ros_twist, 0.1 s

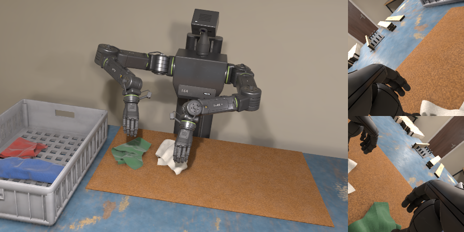R 580 -231 127, 4 1 -100, 97 26 4, 38, tips 13 14 105, 17 64 105, 3 64 106, -10 65 102, -23 67 92. L 637 -32 72, 0 0 -100, -99 14 0, 38, tips 13 -14 104, 18 -65 105, 3 -64 105, -11 -65 102, -23 -67 92. Base. Camera 1860 22 807, -91 -7 -41, -12 99 10

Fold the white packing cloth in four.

right_twist: {linear: {x: 0.000, y: 0.000, z: 0.000}, angular: {x: 0.00, y: 0.00, z: 0.00}}
right_gripper: {position: 0.038}
right_thumb: {thumb_x: 0.000, thumb_y: 0.000, thumb_z: 0.000}
right_index: {index_x: 0.000, index_y: 0.000, index_z: 0.000}
right_middle: {middle_x: 0.000, middle_y: 0.000, middle_z: 0.000}
right_ring: {ring_x: 0.000, ring_y: 0.000, ring_z: 0.000}
right_little: {little_x: 0.000, little_y: 0.000, little_z: 0.000}
left_twist: {linear: {x: 0.019, y: -0.004, z: -0.049}, angular: {x: 0.00, y: 0.00, z: 0.00}}
left_gripper: {position: 0.038}
left_thumb: {thumb_x: 0.000, thumb_y: 0.000, thumb_z: 0.000}
left_index: {index_x: 0.000, index_y: 0.000, index_z: 0.000}
left_middle: {middle_x: 0.000, middle_y: 0.000, middle_z: 0.000}
left_ring: {ring_x: 0.000, ring_y: 0.000, ring_z: 0.000}
left_little: {little_x: 0.000, little_y: 0.000, little_z: 0.000}
cmd_vel: {linear: {x: 0.000, y: 0.000}, angular: {z: 0.00}}
